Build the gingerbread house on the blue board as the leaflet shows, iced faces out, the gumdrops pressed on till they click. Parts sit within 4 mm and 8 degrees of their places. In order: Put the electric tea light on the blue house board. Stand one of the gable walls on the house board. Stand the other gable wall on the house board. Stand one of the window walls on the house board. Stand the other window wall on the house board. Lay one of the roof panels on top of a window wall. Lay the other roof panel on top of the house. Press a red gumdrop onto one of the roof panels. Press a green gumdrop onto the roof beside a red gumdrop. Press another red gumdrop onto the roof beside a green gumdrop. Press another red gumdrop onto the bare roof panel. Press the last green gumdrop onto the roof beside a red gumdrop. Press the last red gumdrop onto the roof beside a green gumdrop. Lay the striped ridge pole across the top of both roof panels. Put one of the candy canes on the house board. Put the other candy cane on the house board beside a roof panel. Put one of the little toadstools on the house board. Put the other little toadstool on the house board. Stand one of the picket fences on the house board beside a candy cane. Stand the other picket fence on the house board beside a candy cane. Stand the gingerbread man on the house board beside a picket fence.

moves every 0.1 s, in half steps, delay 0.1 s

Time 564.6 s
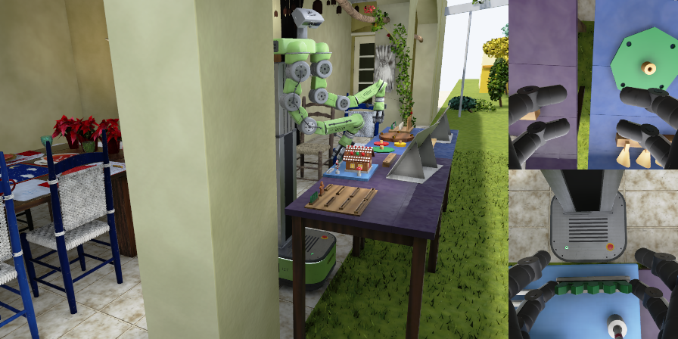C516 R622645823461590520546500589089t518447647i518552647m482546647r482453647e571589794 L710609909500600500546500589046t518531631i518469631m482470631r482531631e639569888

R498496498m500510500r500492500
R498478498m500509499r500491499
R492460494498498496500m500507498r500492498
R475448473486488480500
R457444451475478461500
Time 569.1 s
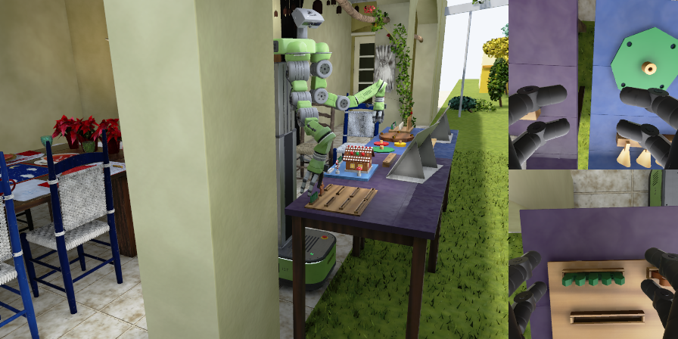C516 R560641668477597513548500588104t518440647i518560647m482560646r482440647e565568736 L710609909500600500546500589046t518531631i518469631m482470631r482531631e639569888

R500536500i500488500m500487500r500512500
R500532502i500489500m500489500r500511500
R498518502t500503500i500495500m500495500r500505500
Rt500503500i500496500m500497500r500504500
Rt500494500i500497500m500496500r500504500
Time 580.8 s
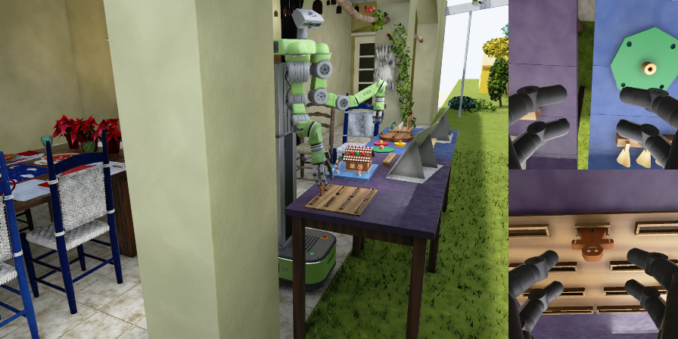C516 R580638687523597488548500588068t518458647i518542646m482542646r482459646e560582771 L710609909500600500546500589046t518531631i518469631m482470631r482531631e639568888

R498534502t500512500i500488500m500488500r500512500
R498532502t500512500i500488500m500488500r500512500
R498530500t500512500i500488500m500488500r500512500
R498528500t500512500i500492500m500489500r500512500
R498516502t500501499i500498499m500499500r500501500
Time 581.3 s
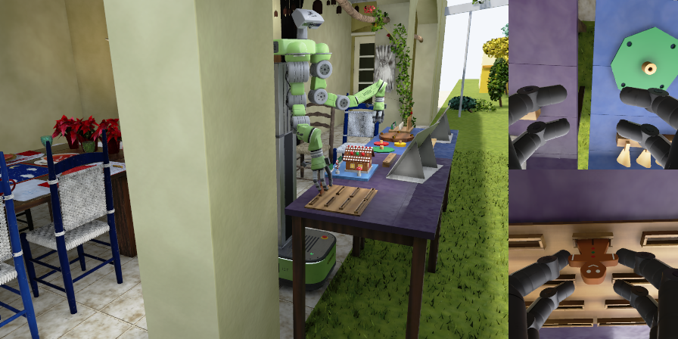C516 R580646687523597488548500588042t518472647i518530647m482528646r482473646e560584771 L710609909500600500546500589046t518531631i518469631m482470631r482531631e639568888

R498504502t500507497i500489497m500490497r500510497
Rt500512496i500480494m500482494r500518494
Rt500518494i500475491m500476491r500524491
Rm500483494r500517493
Rt500516495i500477492r500509497
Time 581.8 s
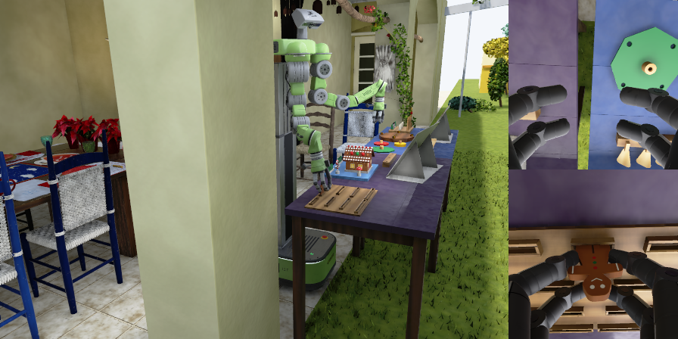C516 R580648687523597488548500588026t518480646i518522646m482508641r482493642e560585772 L710609909500600500546500589046t518531631i518469631m482470631r482531631e639568888

R498500500
hold
Ri500476491
hold
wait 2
R500478502
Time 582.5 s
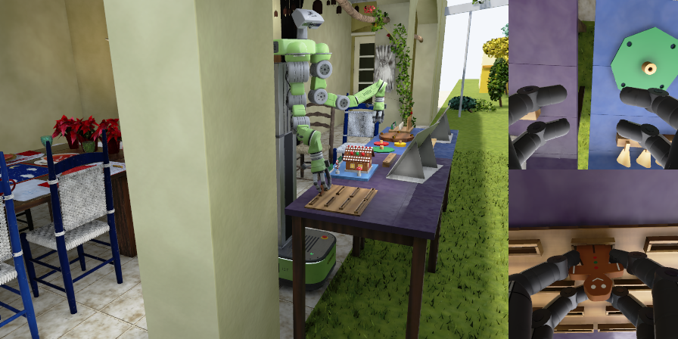C516 R580648687523597488548500588025t518481646i518522646m482507641r482495642e560585772 L710609909500600500546500589046t518531631i518469631m482470631r482531631e639568888

R504460506500500504500
R529452525506498518500
R559456547513498534500
R583462562517496546500
R592468570519496550500
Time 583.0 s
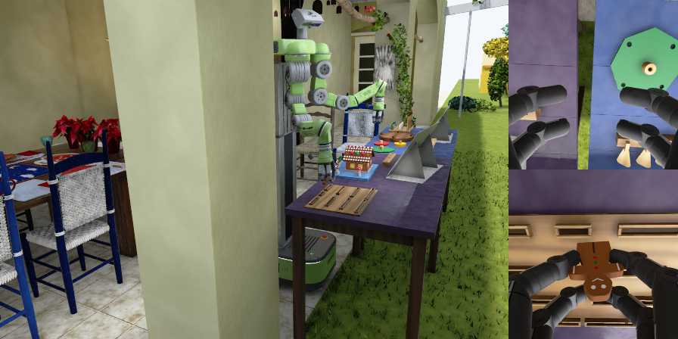C516 R587639694507599492547503588025t518481646i518522646m482507641r482495642e562582773 L709609909500600500546500589046t518531631i518469631m482470631r482531631e639568888

R596470574521496552500
R596472574521498552500
R592472578519498550500
R586470586515496544500e587434478 Le500502500
R572470594509496534500
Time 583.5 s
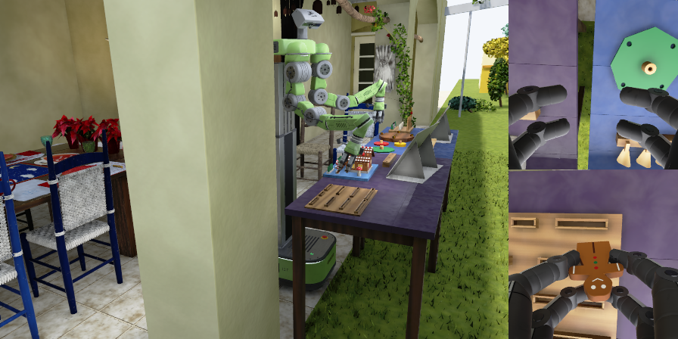C516 R610631713463593507542510590025t518481646i518522646m482507641r482495642e579572766 L710609909500600500546500589046t518531631i518469631m482470631r482531631e639568888

R560470603501494524500
R538474613490492510500
R517474618480492496500
R494480610474490481500
R478484596471490473500
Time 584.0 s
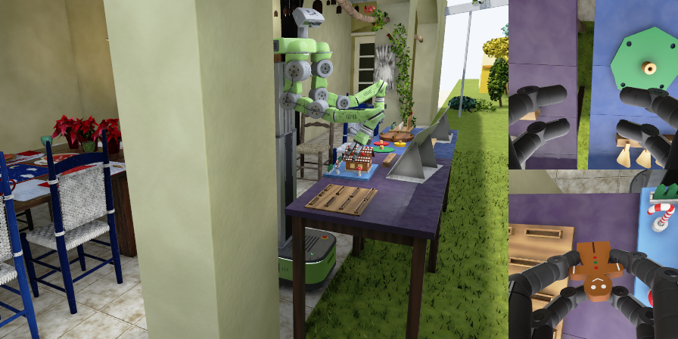C516 R621624740453588497534522591025t518481646i518522646m482507641r482495642e584564776 L710609909500600500546500589046t518531631i518469631m482470631r482531631e639569888

R470488587471490469500
R468492583471492467500
R466496581469492465500
R468500589471492461500
R470506603475490455500e375512473
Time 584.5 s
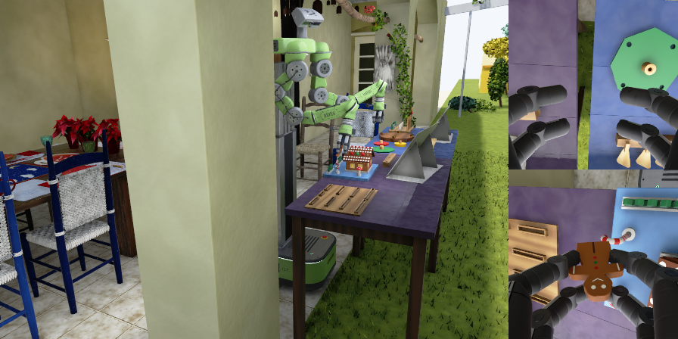C516 R615622762482593467536537586025t518481646i518522646m482507641r482495642e554574792 L710609909500600500546500589046t518531631i518469631m482470631r482531631e639569888

R482518610491494454500e401514450 Le500498500
R500536606515498454500
R522552593537500461500
R538562581551500469500
R539568563551502477500
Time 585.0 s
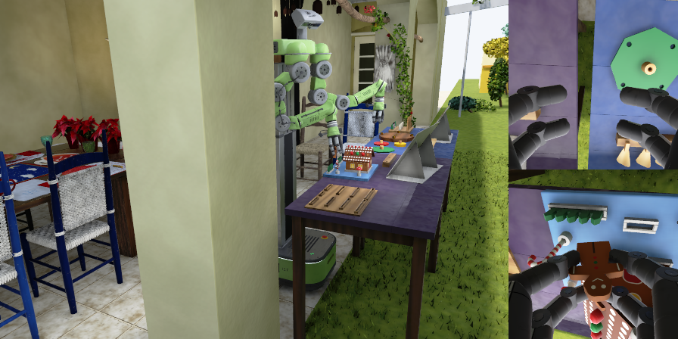C516 R615628786515594469544522587025t518481646i518522646m482507641r482495642e533581783 L709609909500600500546500589046t518531631i518469631m482470631r482531631e639568888

R525562541536502485500
R510544520520500492500
R502522506
R498506500504500498500
hold
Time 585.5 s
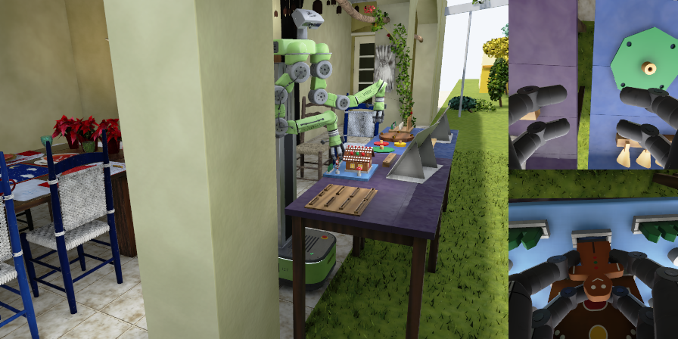C516 R621641796525597494545494589025t518481646i518522646m482507641r482495642e530586785 L710609909500600500546500589046t518531631i518469631m482470631r482531631e639568888

hold
R498502500502502496500
R496506498502504490500
R494508498504504488500
R494510500
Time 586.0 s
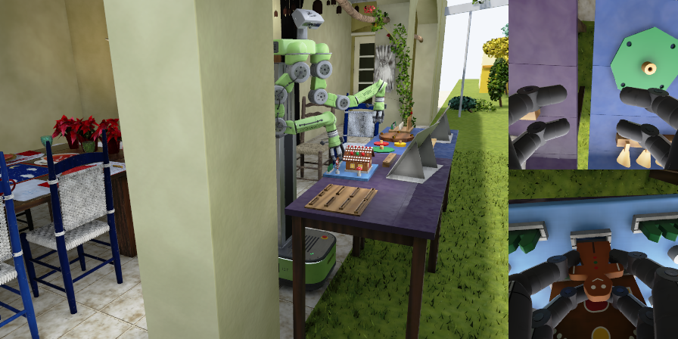C516 R621642796529595495547490588025t518481646i518522646m482507641r482495642e528586785 L710609909500600500546500589046t518531631i518469631m482470631r482531631e639568888

R496510500
R496508496
R496504494498500500500
R496504496496500502500
R498506500494500504500
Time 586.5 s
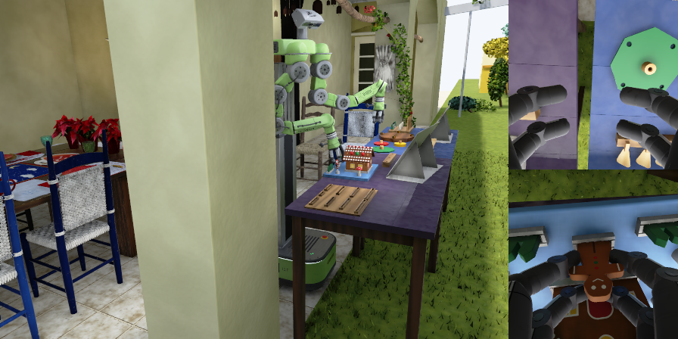C516 R621644795531595495547489588025t518481646i518522646m482507641r482495642e525585785 L710609909500600500546500589046t518531631i518469631m482470631r482531631e639568888

R500508502492500504500
R500510504492500504500t500514495i500477492m500494498r500506497
R500508502494500502500
hold
Rt500513495i500478493m500495498r500505498
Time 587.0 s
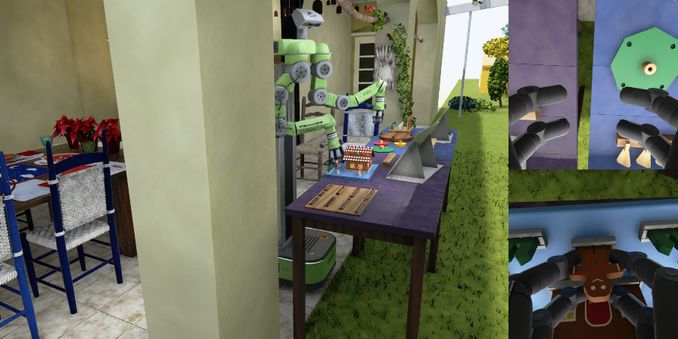C516 R621646796528595490547495588025t518481646i518522646m482507642r482495642e528586783 L710609909500600500546500589046t518531631i518469631m482470631r482531631e639568888

Ri500479493r500504498
Rt500512496i500481494m500496498
Rt500505498i500491498m500498499r500502499
R498500500t500499500i500500501m500501500r500501500
Ri500501500r500499500
R498500498t500499500i500502500m500502500r500498500
Rt500499500i500502499m500502500r500497500
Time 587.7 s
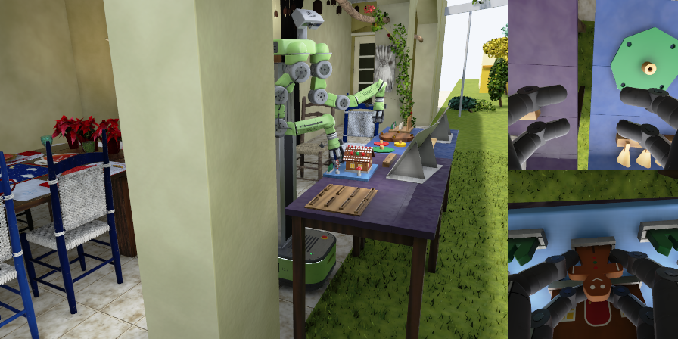C516 R621646796528595490547495588029t518479646i518524647m482508642r482494642e528586783 L710609909500600500546500589046t518531631i518469631m482470631r482531631e639568888

Rt500497500i500504500m500504500r500496500
Rt500490500i500510500m500516503r500483503
Rt500486500i500514500m500523504r500476504
Rt500483500i500517500m500526504r500472504
R498498500t500489500i500511500m500519502r500480502
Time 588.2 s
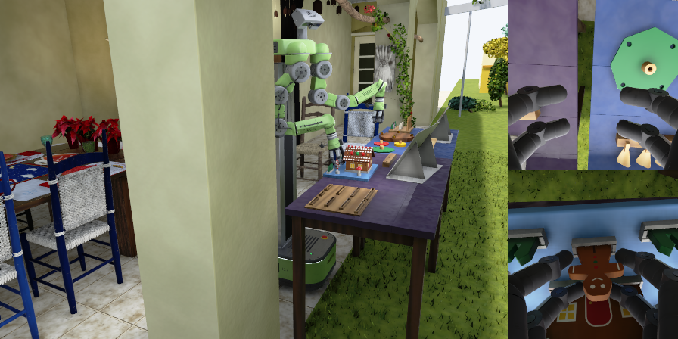C516 R621646796528595490547495588047t518470647i518532646m482521645r482480645e528586783 L710609909500600500546500589046t518531631i518469631m482470631r482531631e639568888

R498486500i500505500m500511501
R498466500i500499500m500506500r500495500
R498450500
R498440500
R498428500r500499500
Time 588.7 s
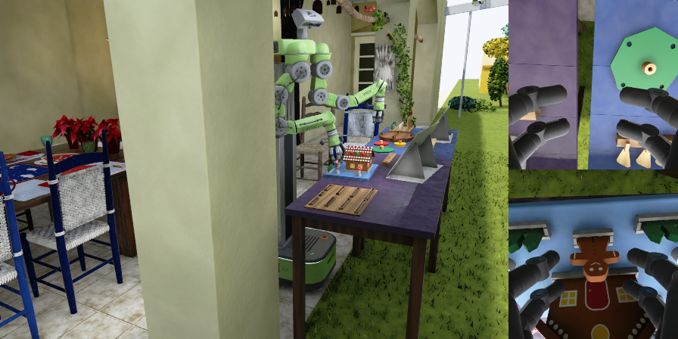C516 R621640796529595490547495588067t518459647i518542647m482540647r482460647e528586783 L710609909500600500546500589046t518531631i518469631m482470631r482531631e639568888

R500414500
R498418500
R498434500e516482504
R498460500 Le498504500
hold
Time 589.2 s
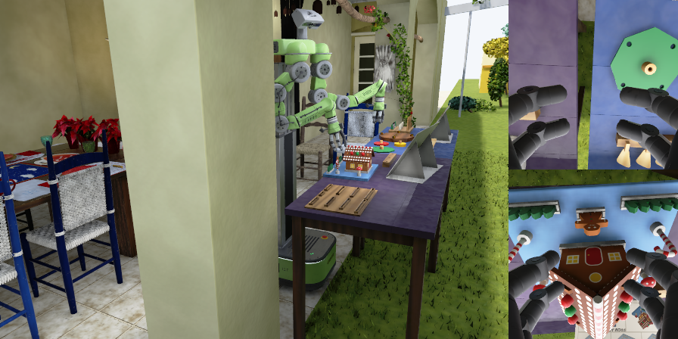C516 R621621796529595490547495588066t518459647i518541647m482541647r482460647e531582784 L710609909500600500546500589046t518531631i518469631m482470631r482531631e639568888

hold
hold
hold
B495500500
B483500500
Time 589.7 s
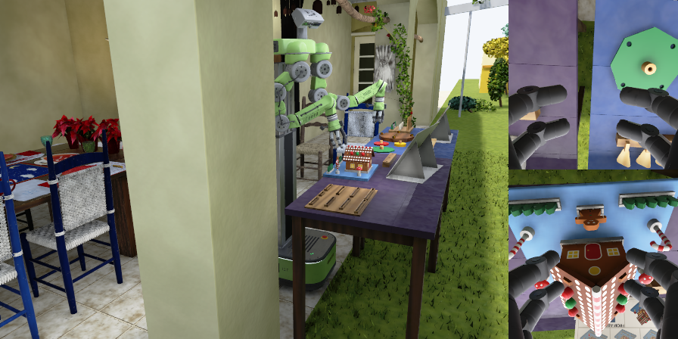C516 R621619796528595490547495588066t518459647i518541647m482541647r482460647e532582784 L710609909500600500546500589046t518531631i518469631m482470631r482531631e639569888

R496498500 B467500500
B453500501
B445499501
B443499501
B446500500
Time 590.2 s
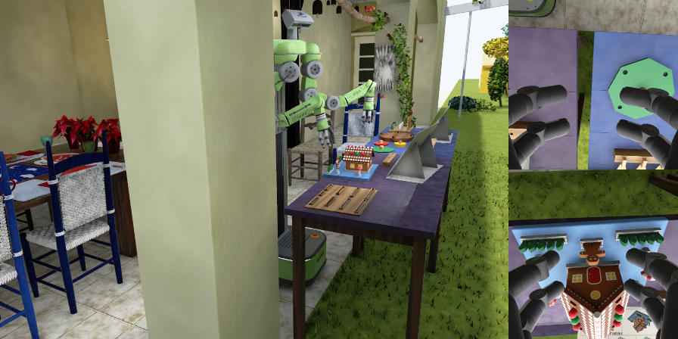C516 R602619806529595490547496588066t518459647i518541647m482541647r482460647e516582791 L691609919500600500546500589046t518531631i518469631m482470631r482531631e622569897

B454500500
B467500500
B483500501
hold
hold
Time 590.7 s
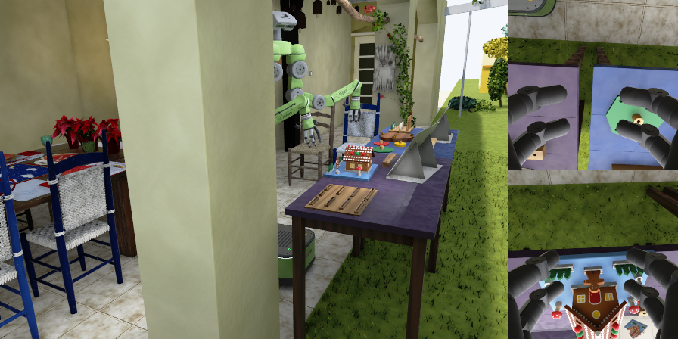C516 R586619814529595489547496588066t518459647i518541647m482541647r482460647e498582802 L674609928500600499546500589046t518531631i518469631m482470631r482531631e605569906

hold
hold
hold
hold
hold
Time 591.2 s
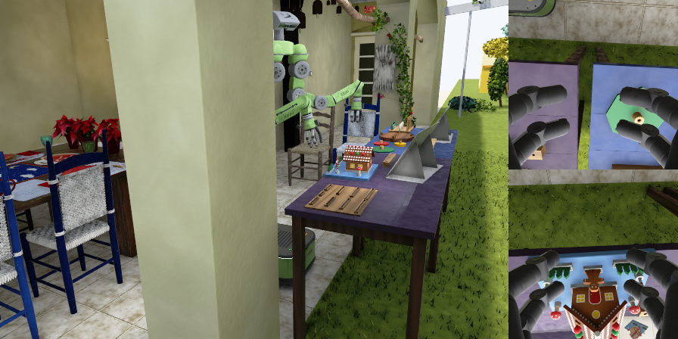C516 R588619813528595490547495588066t518459647i518541647m482541647r482460647e498582801 L676609927500600500546500589046t518531631i518469631m482470631r482531631e605569906

hold
hold
hold
hold
hold
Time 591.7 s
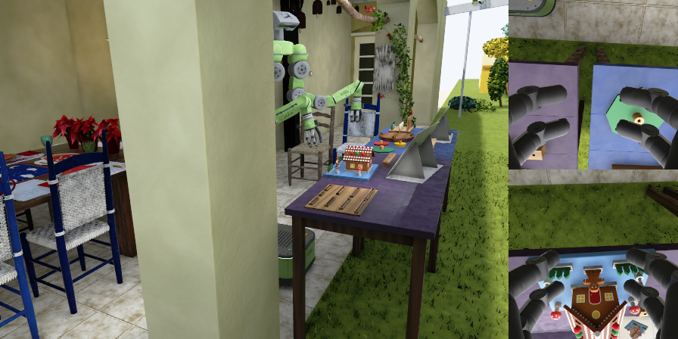C516 R588619813528595490547496588066t518459647i518541647m482541647r482460647e498582801 L676609927500600500546500589046t518531631i518469631m482470631r482531631e605569906

hold
hold
hold
hold
hold
hold
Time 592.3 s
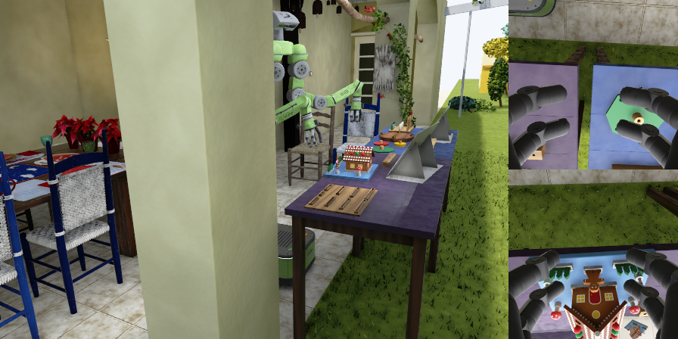C516 R587619813528595490547495588066t518459647i518541647m482541647r482460647e498582801 L676609927500600500546500589046t518531631i518469631m482470631r482531631e605569906

hold
hold
hold
hold
hold
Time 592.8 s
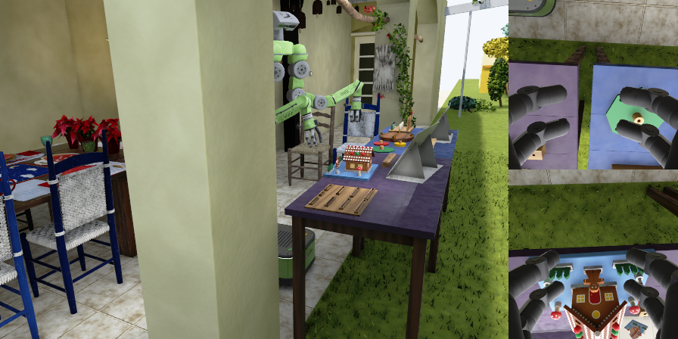C516 R587619813528595490547495588066t518459647i518541647m482541647r482460647e498582801 L676609927500600500546500589046t518531631i518469631m482470631r482531631e605569906

done
